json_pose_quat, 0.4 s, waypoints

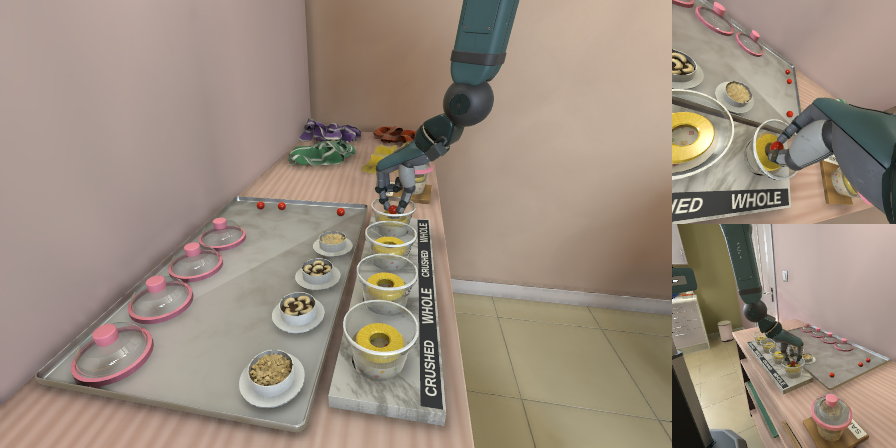R 473 298 75, 0 0 -100, 82 57 0, 5, tips 16 32 125, 16 61 125, 7 44 66. Base. Camera -116 596 375, 85 -25 -46, -30 -95 -2
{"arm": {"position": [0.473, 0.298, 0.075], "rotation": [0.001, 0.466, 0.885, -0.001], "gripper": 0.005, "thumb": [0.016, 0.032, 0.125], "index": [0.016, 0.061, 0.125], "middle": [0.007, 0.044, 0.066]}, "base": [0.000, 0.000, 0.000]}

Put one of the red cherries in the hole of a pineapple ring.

{"arm": {"position": [0.473, 0.298, 0.067], "gripper": 0.000, "thumb": [0.017, 0.038, 0.124], "index": [0.016, 0.056, 0.124]}}
